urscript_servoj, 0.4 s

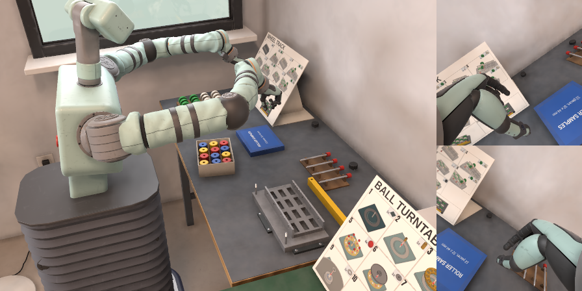R joints 100 28 -77 75 83 -74 102, 619 67 984, 0 26 -97, 100 0 0, 6, tips 13 26 104, 13 52 106, 5 37 62. L joints 66 70 -45 91 94 -71 60, 618 286 984, 0 -26 -97, -100 0 0, 42, tips 12 -2 105, 12 -77 105, 5 -36 63. Torso joints 215. Base. Camera 111 -1150 1648, 21 82 -53, 96 -29 -6
servoj([1.7456, 0.4931, -1.3467, 1.3138, 1.4410, -1.2866, 1.7759]) # right
rq_move(237) # right
set_thumb([0.013, 0.026, 0.104]) # right
set_index([0.013, 0.052, 0.106]) # right
set_middle([0.005, 0.037, 0.062]) # right
servoj([1.1515, 1.2242, -0.7801, 1.5861, 1.6412, -1.2370, 1.0478]) # left
rq_move(123) # left
set_thumb([0.012, -0.002, 0.105]) # left
set_index([0.012, -0.077, 0.105]) # left
set_middle([0.005, -0.036, 0.063]) # left
set_torso([0.215])
set_base([0.000, 0.000, 0.0000])

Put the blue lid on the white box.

servoj([1.5808, 0.4278, -1.4059, 1.2757, 1.2049, -1.1530, 1.8213]) # right
rq_move(238) # right
set_thumb([0.012, 0.026, 0.104]) # right
set_index([0.013, 0.053, 0.106]) # right
servoj([0.9889, 1.1282, -0.8068, 1.5380, 1.4433, -1.0384, 0.9747]) # left
set_middle([0.005, -0.036, 0.062]) # left
set_base([0.000, 0.000, 0.0003])
